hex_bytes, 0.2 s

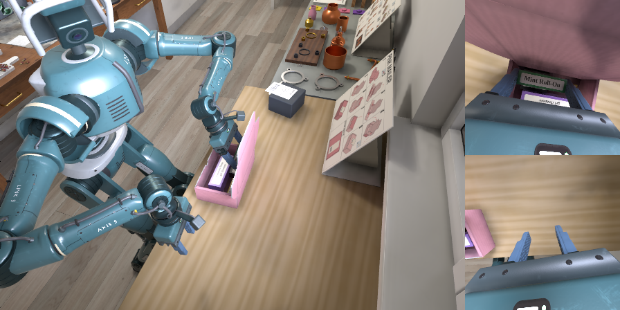R -159 736 376, 16 99 -3, -23 1 -97, 50. L -18 762 691, 48 87 -15, -30 0 -95, 87. Base. Camera 862, -4 74 67, 100 5 0

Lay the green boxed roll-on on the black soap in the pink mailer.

8008008008008008008BE7447E99518008008003D5800800800
